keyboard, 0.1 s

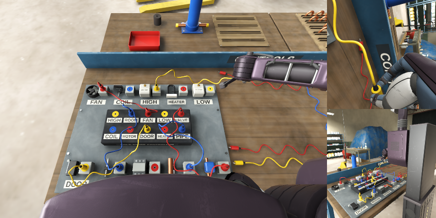R 323 477 392, 57 82 -3, -2 5 100, 4, tips 12 27 104, 13 51 105, 6 38 53, -9 35 47, -18 35 43. Base. Head 0 62. Camera 608, 0 88 47, 100 0 0

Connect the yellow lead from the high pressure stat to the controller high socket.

> a26 r9 s6 k2 q3 j3 x4
